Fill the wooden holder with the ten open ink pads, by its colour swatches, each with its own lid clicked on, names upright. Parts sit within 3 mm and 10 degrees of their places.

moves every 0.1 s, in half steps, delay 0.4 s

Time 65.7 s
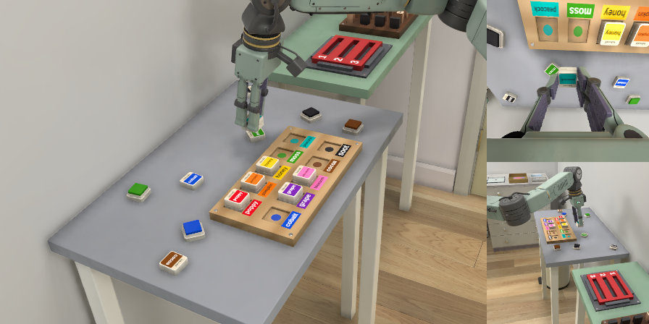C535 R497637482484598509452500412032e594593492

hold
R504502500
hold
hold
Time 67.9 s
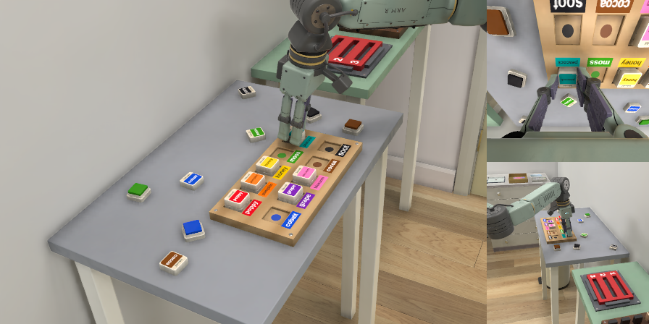C535 R514646482485598509449500414032e611599493

R498464500500502498500
R490464504498512496500
R480478512496526494508
R470490518494534494500
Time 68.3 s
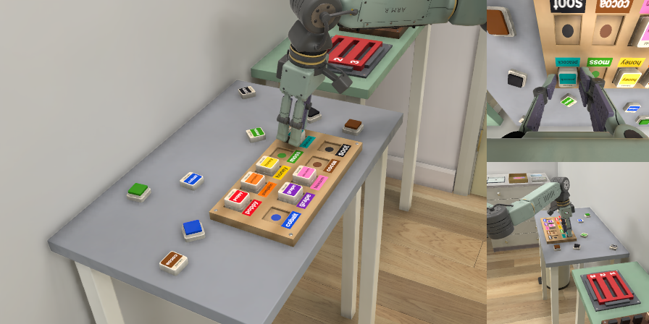C535 R514645482485598509449500414041e611598493

R464496520494536494500
R458498522494538494500
R458500524494538494500
R458504522494538496500
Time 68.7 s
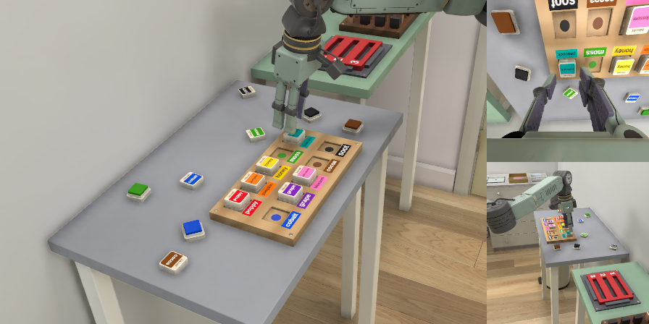C535 R512639483488599509441500419042e607595493

R460508522494538496500
R464512518494538496500
R472514516494536496500
R482514510494530498500
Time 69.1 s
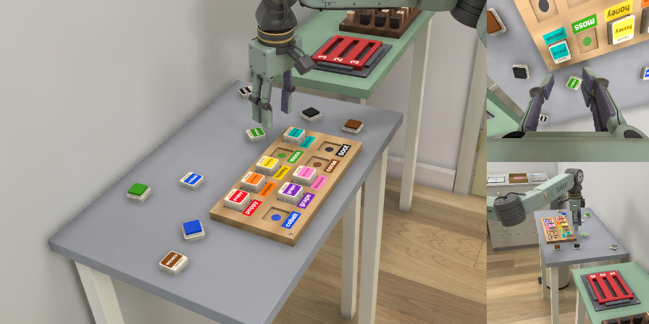C535 R503639488496600506420500441049e593592492

R490510506496520500500
R496506502498510500500
R498502500500504500500
hold
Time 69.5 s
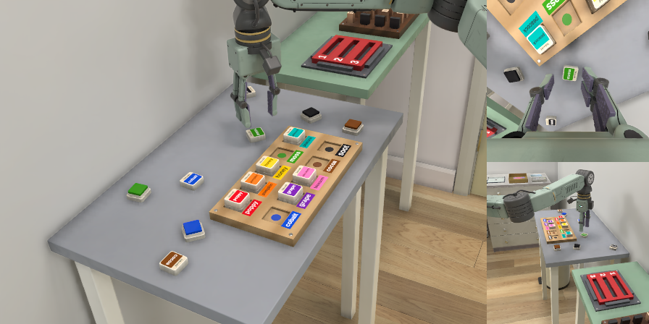C535 R496641492500600501407500464049e585593491

hold
hold
R500518500
R500538500
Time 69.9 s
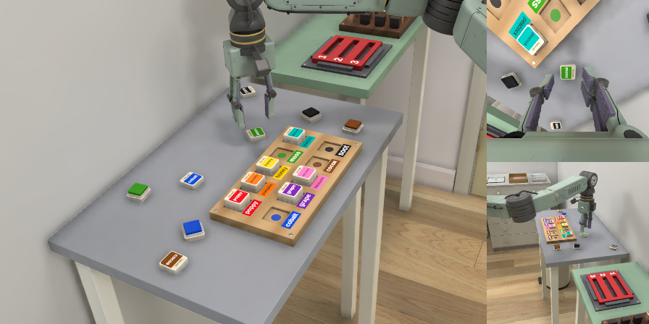C535 R495642492500600500404500471049e584593491

R502544500
R500536500500502500474
R500522500
R500510500
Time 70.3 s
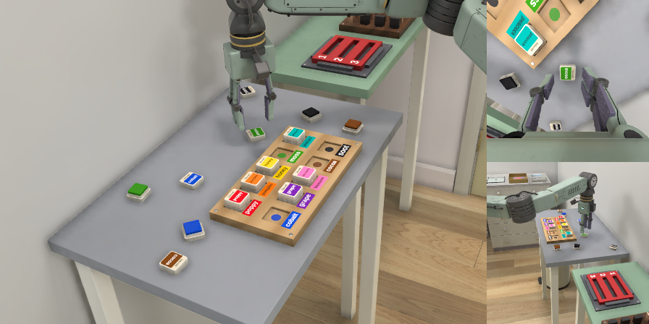C535 R495646492500600500404500471049e584595491

hold
R500500500
hold
hold
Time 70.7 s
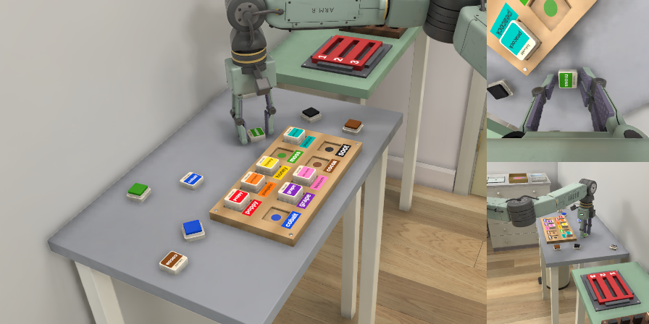C535 R495651492500600500404500472037e585598491

hold
hold
R500478500
R496454498
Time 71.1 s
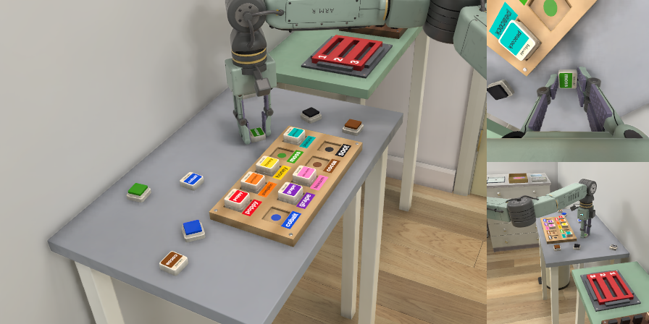C535 R495651492500600500404500472032e585598491

R480442484500510500500
R458446466500520500500
R432460448500528500500
R416478435500530500500
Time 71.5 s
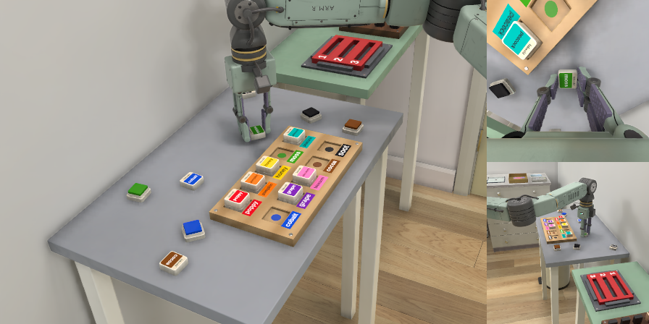C535 R494647492500600500404500472032e584595491

R410494431500530500500
R406498429500530500500
R408500431502530502500
R408500431502530502500
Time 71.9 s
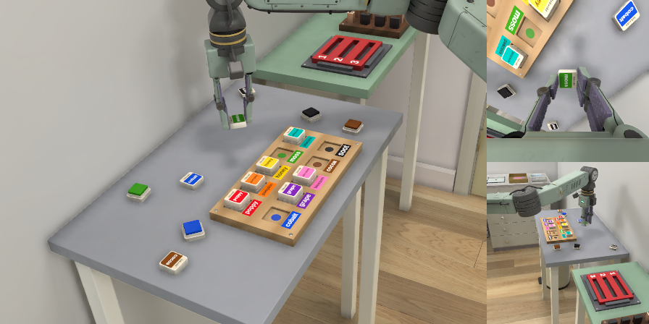C535 R482638482500600500401500489032e571590486

R410500431500530502500
R410500431500532502500
R422502441502530502500
R438500452502528502500
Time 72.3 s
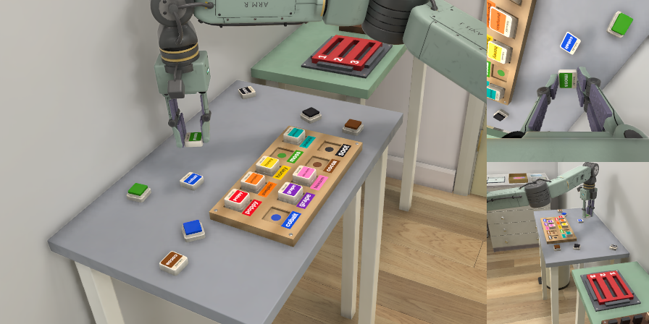C535 R462638468501600500401501512032e551589475

R458500470500524502500
R476500484500518502500
R490500494
hold
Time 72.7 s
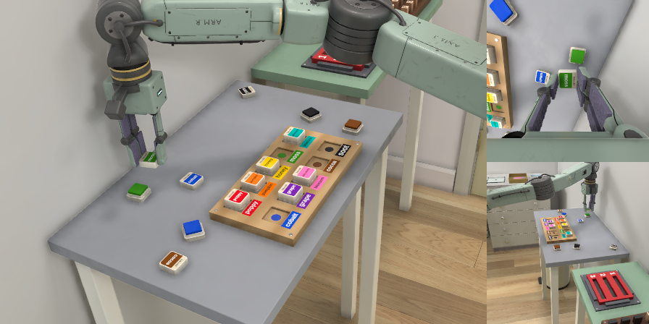C535 R446638454501600500406501533032e535590459

hold
hold
hold
R498518496
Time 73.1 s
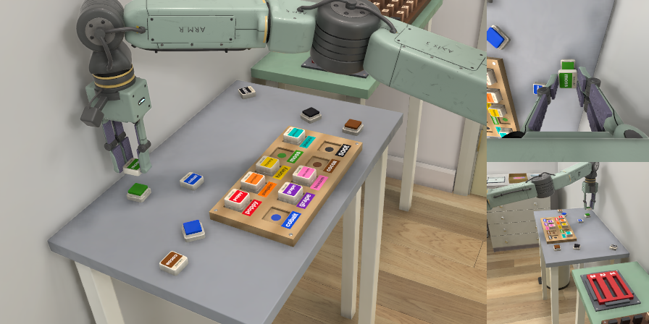C535 R443638452500600500409500540032e532590456

R496534490
R496540492
R496534496
R498526498
R500520498
R500516500
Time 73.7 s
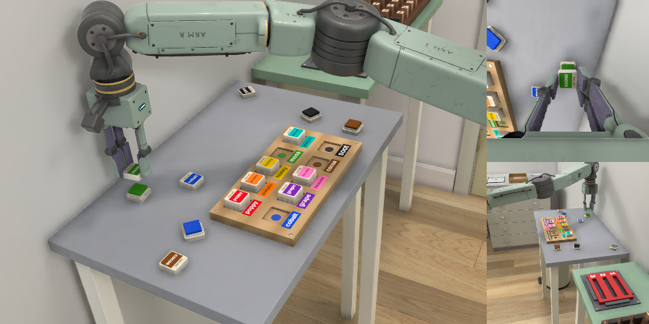C535 R442642451500600500409500540032e532593456

R500514502
R500520500
R500526500
R500538500
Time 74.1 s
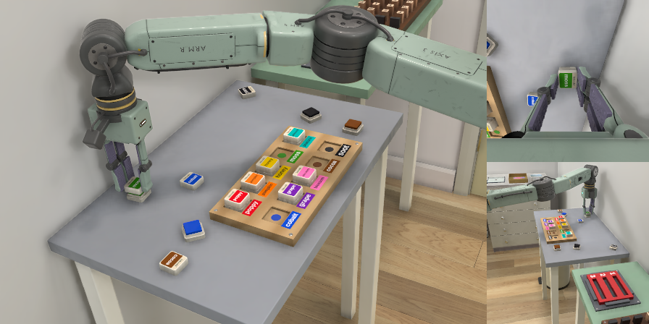C535 R442647451500600500408500540032e532594457

R500546500
R500548500
hold
hold
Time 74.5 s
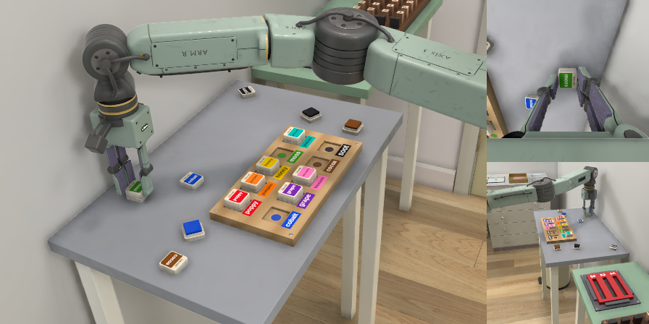C535 R442649451499600500409499540032e532596457

R500502500
R504458502
R522434508500502498500
R546436514500504500500
R570464522500504500500
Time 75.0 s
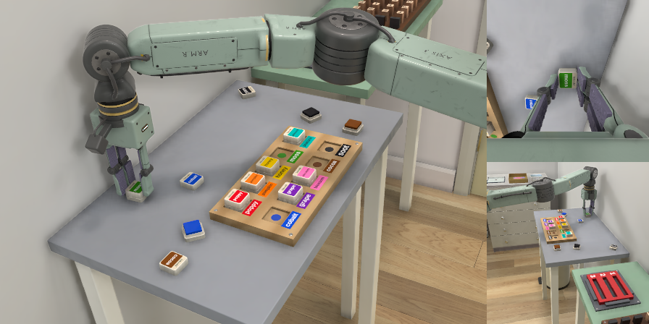C535 R442649451499600500409499540032e532596457

R586486527498504498500
R596492529498504498500e586500577
R596496527498504498500e584502567
R598502529500504498500
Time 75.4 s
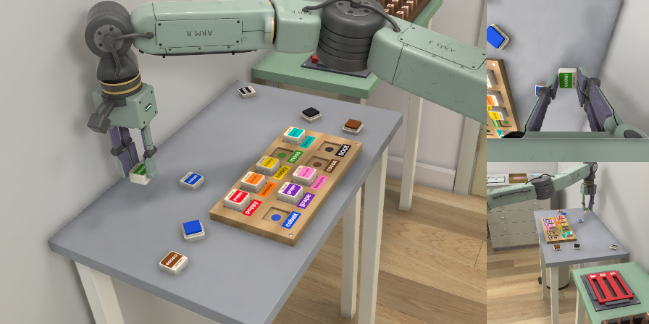C535 R448638453499600501409499542032e540589465

R596502529500504498500
R596500529498504498500
R598498531498504498500
R598500531500504498500
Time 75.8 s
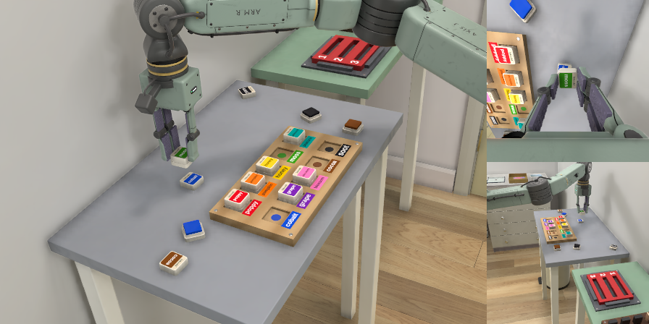C535 R468637459499600500410499545032e558588480

R592502527500504498500
R582504525500504498500
R566504520498504498500
R542502512
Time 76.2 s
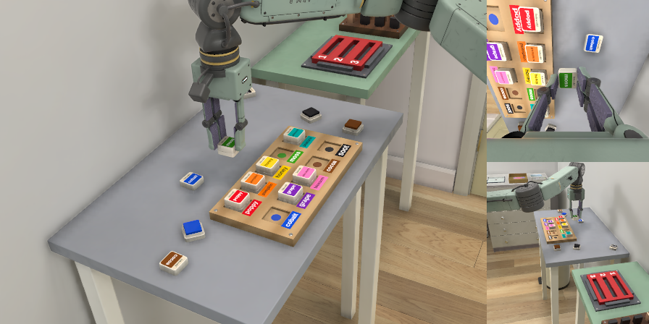C535 R486637464499600500412499547032e573588487

R524502508500502498500
R510502504
hold
hold
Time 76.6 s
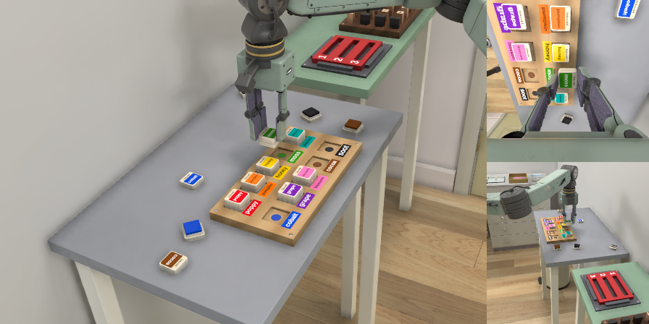C535 R504638470500600500413500550032e592589491

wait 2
R500516500
R500532500
R500534500
R500526500
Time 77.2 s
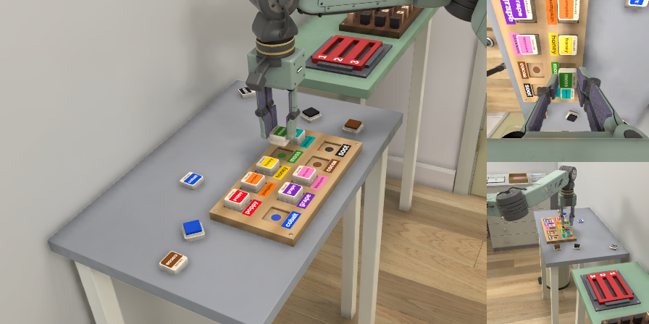C535 R506638471500600500414500550032e593588491

R500518500
R500514500
R500512500
R500510500
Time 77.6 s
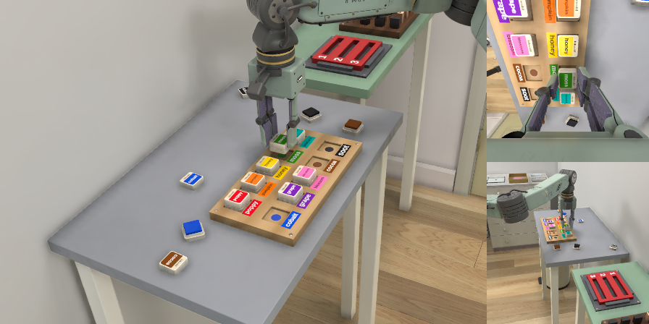C535 R506643470500600500414500550032e593591492

hold
hold
R500502500500500500510
R500502500500500500509
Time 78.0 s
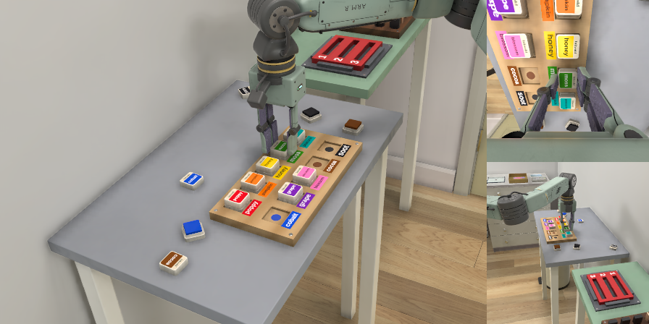C535 R506646471500600500414500550032e594593492

R500500500
R500494500
R500476500
R496462498
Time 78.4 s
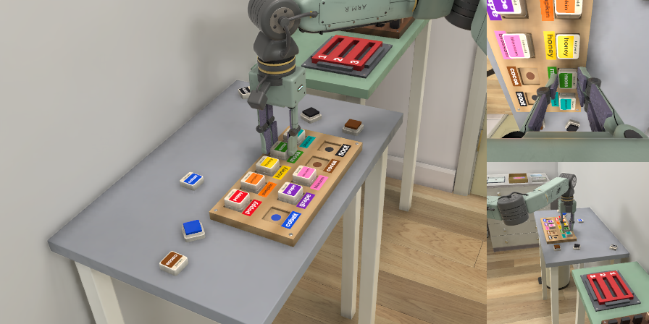C535 R506647471500600500414500550035e594593492

R480464494
R460476488500502500508
R434488478
R418494473500504500500
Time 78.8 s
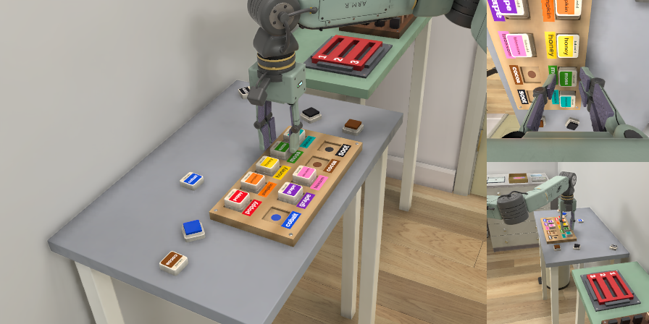C535 R506642470500600500414500550041e593591492

R410498471
R410500471
R412504471500502502500
R410508471500504502500
